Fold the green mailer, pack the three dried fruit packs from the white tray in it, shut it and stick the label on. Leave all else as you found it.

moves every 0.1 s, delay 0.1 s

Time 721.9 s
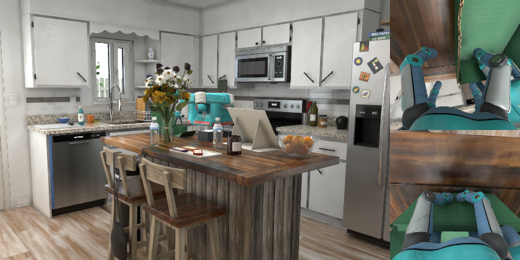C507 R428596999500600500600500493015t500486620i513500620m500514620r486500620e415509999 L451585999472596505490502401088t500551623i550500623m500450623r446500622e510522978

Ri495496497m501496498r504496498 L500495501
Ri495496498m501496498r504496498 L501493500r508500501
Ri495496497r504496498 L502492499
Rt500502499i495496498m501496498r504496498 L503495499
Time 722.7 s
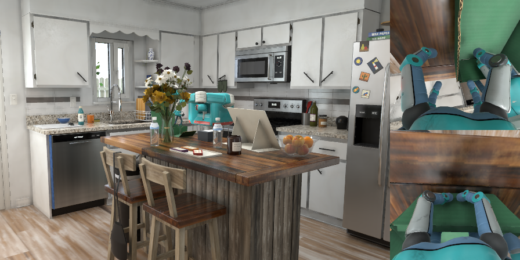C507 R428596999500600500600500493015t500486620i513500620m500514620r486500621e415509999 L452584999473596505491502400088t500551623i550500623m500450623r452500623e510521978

R501498500i495496497m501497498r504496498 L501507500r496500500
Ri495496497m501497498r504496498 L500507500
Ri495496497m501497498r504496498
Ri495496497m501497498r504495498 L500505500
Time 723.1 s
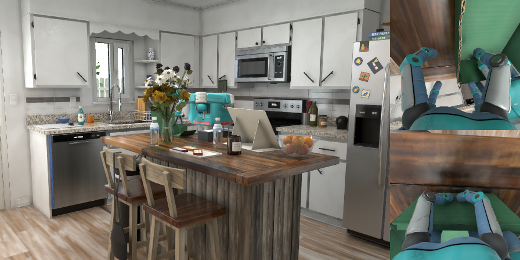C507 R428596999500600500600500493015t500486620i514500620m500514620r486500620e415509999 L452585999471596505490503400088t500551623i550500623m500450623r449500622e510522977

Rt500503498i495495497m501497498r504495498
Ri495495497m501497499r503495498
Ri495495497m501497499r503495498 L500507499r499500502
Ri495495497m501497499r503495498 L501509499
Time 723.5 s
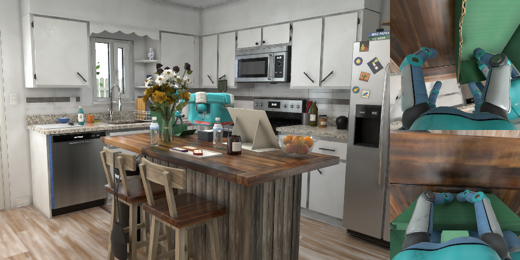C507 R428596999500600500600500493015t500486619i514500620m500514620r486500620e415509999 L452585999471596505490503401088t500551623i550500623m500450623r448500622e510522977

Ri495495497m501497498r504495498 L501511498r500500502
Ri495495497m501498498r503495498 L501513497
Ri494495497m501498498r503495498 L501515496
Ri494495497m501498499r503495499 L501516495r504500503
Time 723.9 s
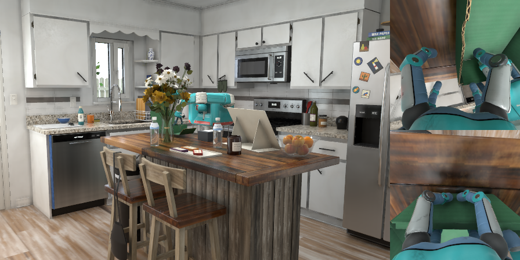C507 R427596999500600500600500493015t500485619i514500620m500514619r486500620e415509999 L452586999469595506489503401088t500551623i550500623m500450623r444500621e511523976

Ri494495497m501498499r503495499 L501515495r507500504
Ri494495497m501498500r503495499 Lr509500504
Ri494495497m501498500r503495499 Lr512500504
Ri494495497m501498500r503495499 Lr515500504
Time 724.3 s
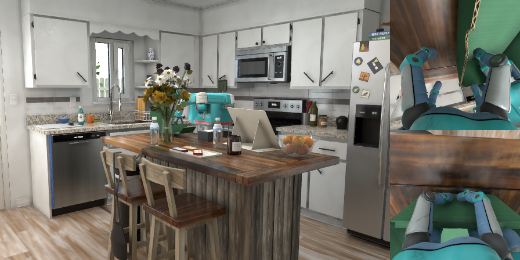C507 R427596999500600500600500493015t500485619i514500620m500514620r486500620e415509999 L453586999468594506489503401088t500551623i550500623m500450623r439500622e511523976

Rt500506496i490495494m501493496r507495496 Lr518500504
R502498499t500516490i476495483m501480486r521495486 L499510495r521500504
R502499498t500524481i466496469m501469473r531496473 L500507496r524500503
Ri466496469m501469473r531496473 L500505497r525500503
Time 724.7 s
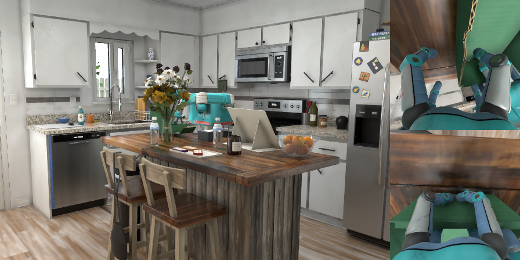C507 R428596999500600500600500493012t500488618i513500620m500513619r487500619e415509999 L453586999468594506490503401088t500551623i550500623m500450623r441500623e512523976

Ri467496469m501469473r531496473 L500504499r525500501
R502498499t500520485m500467470r533500470 L500503501r523500501
Rt500519485 L500503502r522500500
L501504503r521500499
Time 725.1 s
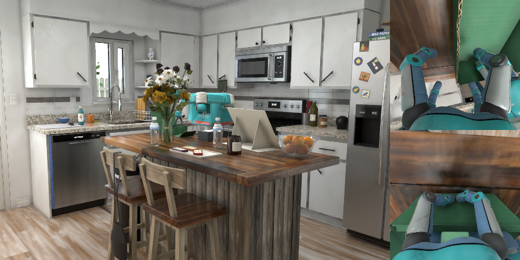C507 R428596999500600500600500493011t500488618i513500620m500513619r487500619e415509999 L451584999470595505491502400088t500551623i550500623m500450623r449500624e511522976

Lr520500499
hold
Lr518500499
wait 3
R501499500t500517487i469500473m500470474r530500474 Lr517500498
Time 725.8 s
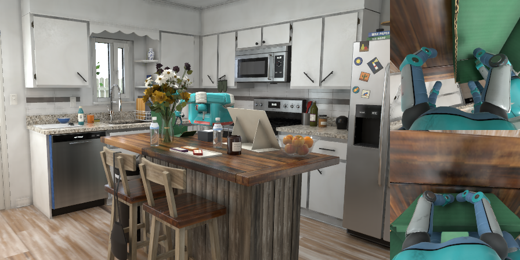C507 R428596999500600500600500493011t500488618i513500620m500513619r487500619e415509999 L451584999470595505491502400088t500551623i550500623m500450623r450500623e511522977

R500499501t500507496i483500488m500483489r517500489
R500499502t500494504i502500501m500502501r497500501
R499499503t500489506i511500504m500510504r490500504 Lr517500499
R498498503t500488505i512500504m500512504r487500504
R498499503t500491503i513500504m500512504r487500504 Lr512500500
R500499502t500497501m500509503r494500502 Lr492500501
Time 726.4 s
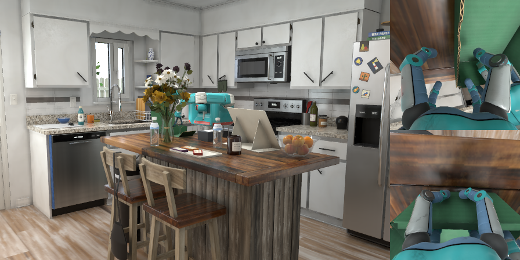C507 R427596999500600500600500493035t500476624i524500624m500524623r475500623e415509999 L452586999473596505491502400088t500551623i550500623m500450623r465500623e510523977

Ri502500500m500506501r499500500 Lr486500501
Rt500501499i498500499r502500499 Lr486500500
Rt500501499m500500499
Rm500496499r503500499
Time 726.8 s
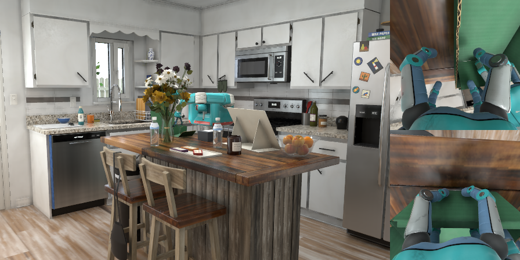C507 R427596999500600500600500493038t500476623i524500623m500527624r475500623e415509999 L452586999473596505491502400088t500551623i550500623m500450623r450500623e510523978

Rt500501500m500495499
Rt500504499i495500498m500493498r506500498 L501498500
R500498501t500508497i489500496m500489496r511500496 L502495500
Rt500509496i488500495m500489495r511500495 L504491500500501500500
R500498502t500506497i492500497m500493497r507500497 L503489501
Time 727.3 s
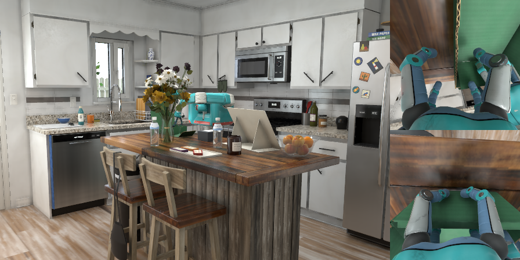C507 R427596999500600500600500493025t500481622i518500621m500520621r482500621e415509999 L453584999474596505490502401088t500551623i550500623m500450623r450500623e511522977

R500498502t500504499i496500499m500497499r504500499 L501490502
R500498502t500502500r502499500 L499493503
R500498502t500501500i499500500m500499500 L499495503
Rm500499500r501499500 L498497504
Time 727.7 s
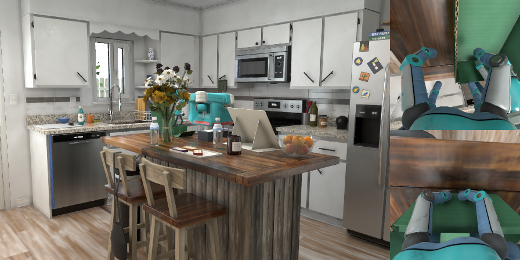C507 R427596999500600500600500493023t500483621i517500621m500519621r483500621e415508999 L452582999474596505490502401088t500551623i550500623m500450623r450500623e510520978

Rr501499500 L497498505
Rt500501500i499499500r501499500 L498499504
Rt500502500i498499500r502499500
Ri498499500r502499500
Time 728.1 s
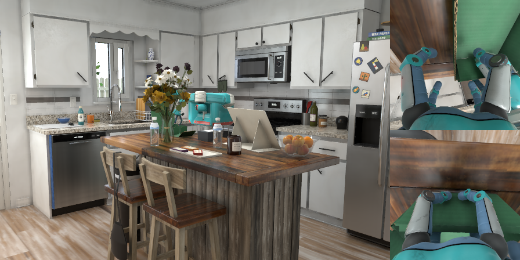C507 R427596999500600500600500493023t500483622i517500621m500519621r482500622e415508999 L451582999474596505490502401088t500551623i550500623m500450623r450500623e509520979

Ri498499499r503499499
Ri497499499m500498500r503499499
Rt500502499i498499499r503499499
Ri498499499r502499499
Ri498499499r502499499
Ri498499499r502499499 L501499501
Ri498499499r502499499 L501501502500501500500
Ri498499499r502499499 L501503503500502500500e499498502
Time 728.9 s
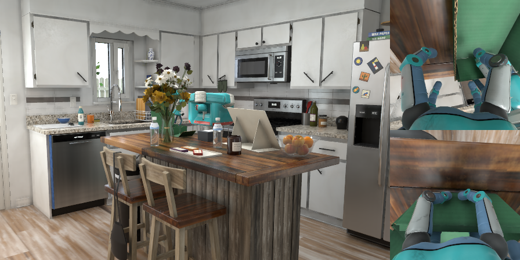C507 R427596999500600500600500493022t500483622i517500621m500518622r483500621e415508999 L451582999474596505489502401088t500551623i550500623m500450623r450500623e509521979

Rt500502499i498499500m500499500r502499500 L501505502e500500500
Ri498499500r502499500 L501505501
Ri498499499r502499499 L502506500
Rt500503499i497499499m500498499r504498498 L502505500
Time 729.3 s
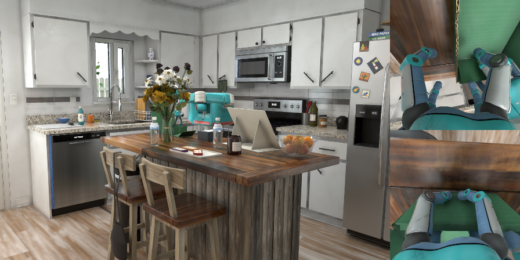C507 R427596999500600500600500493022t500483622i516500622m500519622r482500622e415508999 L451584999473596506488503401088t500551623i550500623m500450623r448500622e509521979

Ri497499499r504498498 L502506500r501500501
Ri497499499r503498499 L501507500r502500501
R500498500t500502500i499499500m500500501r501498500 Lr504500502
Ri499498500r501498500
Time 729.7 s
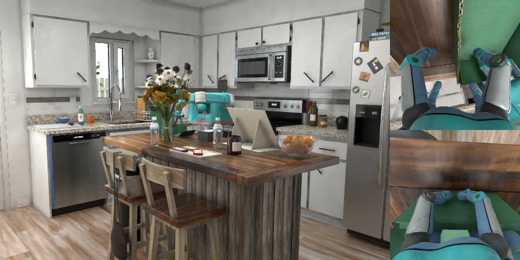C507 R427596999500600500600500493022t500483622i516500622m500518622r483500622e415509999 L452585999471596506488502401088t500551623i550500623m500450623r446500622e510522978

Rt500502499i499498499r501498499 Lr506500502
Ri498498499r502498500
Rt500503498i496498498m500497498r504498498 Lr507500502
Rt500506497i492498496m500492496r508498497 Lr508500502
Rt500507497i491498496m500491496r509498496 Lr508500502
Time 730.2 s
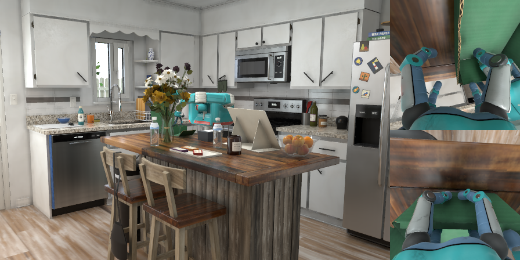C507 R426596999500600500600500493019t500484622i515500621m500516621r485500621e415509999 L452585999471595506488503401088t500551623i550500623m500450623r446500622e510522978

Rt500507497i491498496r508498497 Lr509500502
Rt500508496i490498495r507498497
Rt500508496i489498495m500495498r507497497 Lr509500502
Rt500509496i487497494m500493497r509497496 Lr509500502
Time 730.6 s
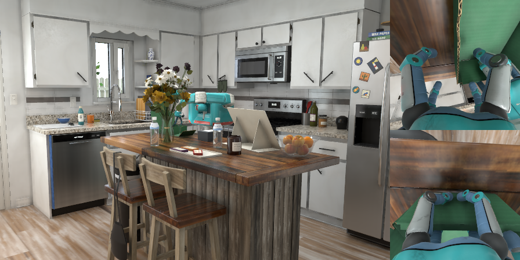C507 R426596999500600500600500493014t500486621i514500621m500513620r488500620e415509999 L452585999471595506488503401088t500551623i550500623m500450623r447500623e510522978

Ri488497494r509497496 Lr509500502
Ri488497493r509497495 Lr510500502
Rt500508495i488497493r509497495
Ri488497493m500494497r509497495
Rt500507496i490497494m500496498r507497496
Rt500505498i492497496m500499500r505497498 Lr510500501
Rt500503498i494497496m500501500r503497498
Rt500503499i495497498m500502501r501497499
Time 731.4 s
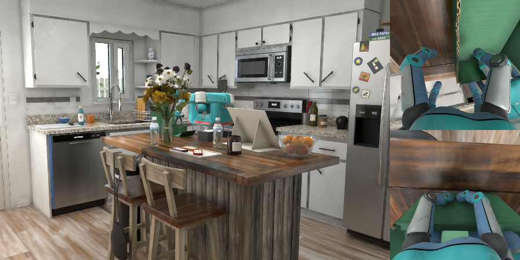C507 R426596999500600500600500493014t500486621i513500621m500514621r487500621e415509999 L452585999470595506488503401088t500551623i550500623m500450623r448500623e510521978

Rt500502499i496497498m500503501r501497500 Lr510500501
Rt500503498i496497498r500497500 Lr510500501
Ri497497498r500497500
Ri498498499m500497498r500498500
Rt500503499i498498499r500498500
Rt500502499i498498499m500498499r500498500 L502507500r510500501
Ri498497499m500501500r500497500 L502509499
Rt500502499i498497499r500497500 L503512499
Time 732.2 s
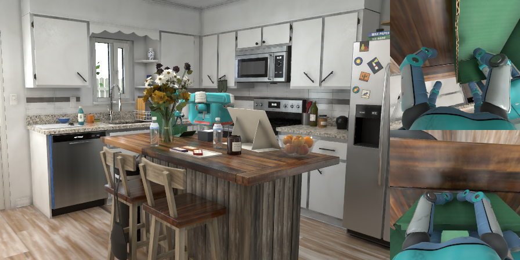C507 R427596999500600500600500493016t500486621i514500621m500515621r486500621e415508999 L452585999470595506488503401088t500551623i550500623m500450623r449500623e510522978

Ri498497499r500497500 L503513498r511500501
Ri498498499m500499500r500498500 L503515497r512500501
Ri498498499r500498500 L503516497r514500501
Ri498498499r500498500 L502517496
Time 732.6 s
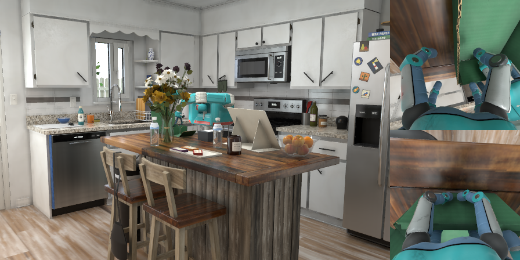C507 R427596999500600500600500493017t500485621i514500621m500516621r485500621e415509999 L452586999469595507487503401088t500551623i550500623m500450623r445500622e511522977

Ri498498499m500500501r501498499 Lr517500502
Ri498498499m499500500r501498499 L501515497r519500503
Rt500503499i498498499m500499499r502498499 Lr520500503
Ri498498499m500498499r501498500 Lr521500503
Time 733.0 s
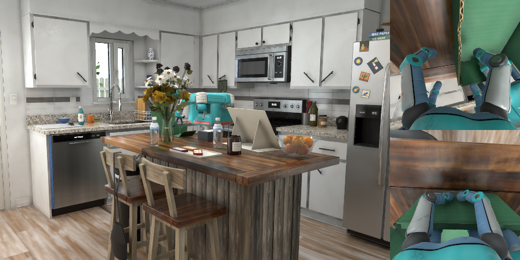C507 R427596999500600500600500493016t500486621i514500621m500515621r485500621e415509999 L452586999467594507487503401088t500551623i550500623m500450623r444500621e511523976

Ri498498499r501498500 L501514497t500505500i505500500m500495500r517500504
Ri498497500r501498500 L500509498t500513500i514500500m500487500r508500506
Ri498497500r501498500 L499503499498498492500t500515500i517500500m500483500r503500507
Ri498497499r501498500 L498498501t500512500r500500506
Ri497497499r501498500 L498494501r498500504
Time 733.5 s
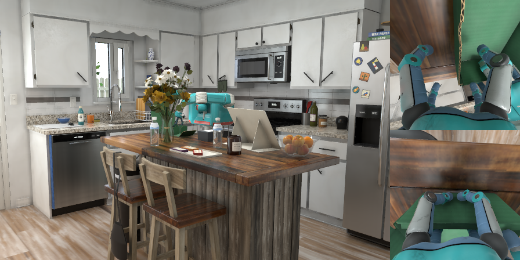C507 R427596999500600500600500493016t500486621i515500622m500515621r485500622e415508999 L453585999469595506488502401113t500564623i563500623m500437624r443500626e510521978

Rt500502499i497497499m500498499r501498500 L501484501r497500501
Rt500501500i499498500m500499500r500498500 L506474500500499497500r495500499
Ri499498500r500498500 L513469491503498498500r492500496
Ri499498500r500498500 L518471479507496498500r492500496
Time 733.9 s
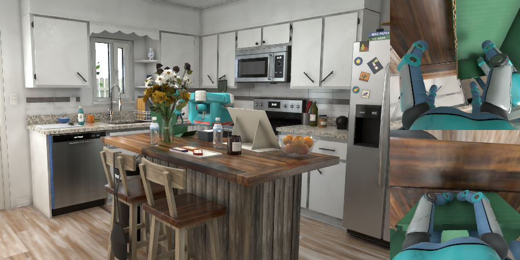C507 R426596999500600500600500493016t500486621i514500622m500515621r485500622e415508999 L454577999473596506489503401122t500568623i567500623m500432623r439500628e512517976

Ri499498500r500498500 L516474465511493497500r494500496
Rt500500499i499498500r500498500 L513478457513492497500
Ri499498500r501498500 L511480454513492497500
Ri499498499r501498500 L511480454514492497500
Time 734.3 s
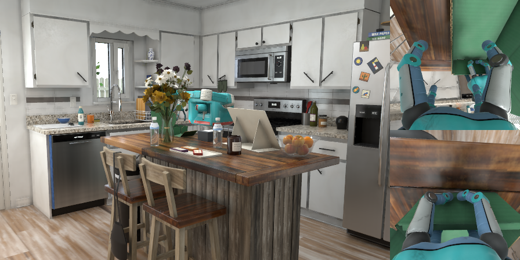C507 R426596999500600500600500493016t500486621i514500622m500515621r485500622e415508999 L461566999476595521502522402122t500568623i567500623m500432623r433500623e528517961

Ri499498499r501498499 L509484460518489496500
Ri499498499r501498499 L506489469521487495500
Ri499498499r501498499 L503493477523486495500
Rt500501500i499498499r501498500 L502495483523486495500
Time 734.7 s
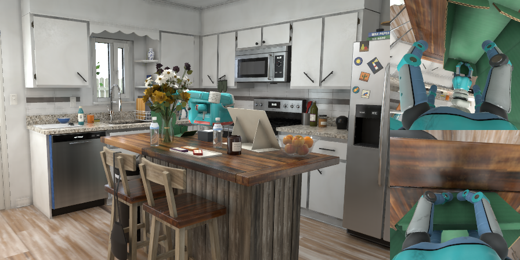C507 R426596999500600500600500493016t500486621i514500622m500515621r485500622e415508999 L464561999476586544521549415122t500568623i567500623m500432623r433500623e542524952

Ri499498499m500499499r501498500 L501497487523485495500
Ri499498500r501498500 L500499489524485495500
Ri498498499r501498499 L500499490524486495500
Ri498498499r502498499 L501499490524486495500
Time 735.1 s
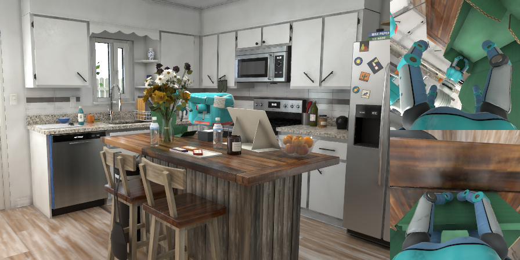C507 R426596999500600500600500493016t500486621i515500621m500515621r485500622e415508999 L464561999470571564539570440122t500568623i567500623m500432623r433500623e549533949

Ri498498499r501498499 L501500491524485495500
Ri498498500r501498500 L500500491524485495500
Ri498498499m500498499r502498499 L500500492523486495500
Ri498498499r502498499 L500501492523486495500
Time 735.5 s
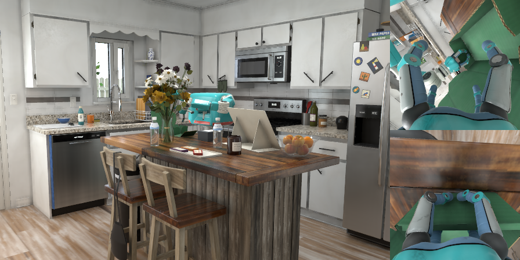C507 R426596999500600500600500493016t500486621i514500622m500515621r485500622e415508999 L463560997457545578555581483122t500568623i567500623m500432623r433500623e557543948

Ri498498499r502498499 L501501492524485495500
Ri498498499r502498499 L501503492524485495500
Ri498498499r502498499 L500507492523486495500
Ri498498499r502498499 L498511492522487496500
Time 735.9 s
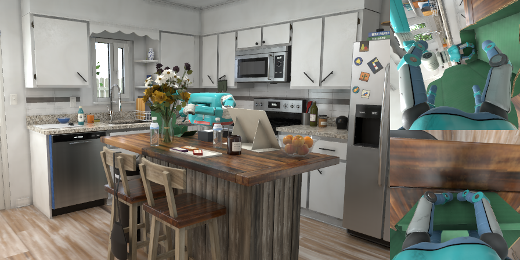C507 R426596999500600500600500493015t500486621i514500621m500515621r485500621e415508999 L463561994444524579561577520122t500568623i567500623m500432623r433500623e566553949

Ri498498499r502498499 L497518494514492498500
Ri498498499r502498499 L497521496505497499500
Ri498498499r502498499 L498513499501499500500
Ri498498499r502498499 L500504500
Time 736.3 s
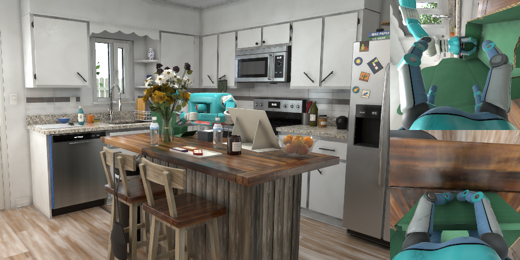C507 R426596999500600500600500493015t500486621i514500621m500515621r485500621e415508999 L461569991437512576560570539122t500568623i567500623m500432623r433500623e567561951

Ri498498499r502498499
Ri498498499r502498499
Ri498498499r502498499 L501499501
Ri498498499r502498499 L502500502500499500500
